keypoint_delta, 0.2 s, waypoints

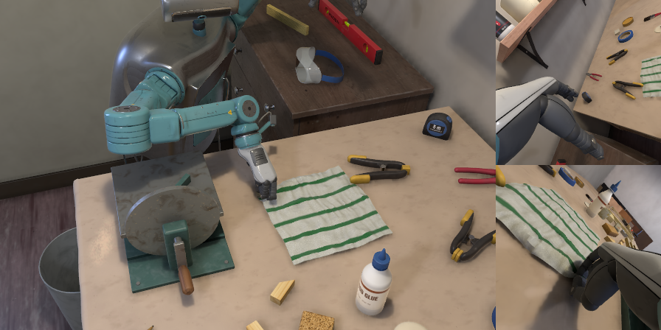R 34 905 880, 1 100 -4, 39 -4 -92, 0, tips 17 40 105, 19 55 106, 6 45 62. L 210 548 1179, 0 100 0, -93 0 38, 96, tips 15 12 123, 21 -106 124, 4 -106 125. Camera 902, -1 67 74, 100 1 0

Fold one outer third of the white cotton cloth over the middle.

R503490494495500513498502504t500503499i501497499m500500500 L500500500
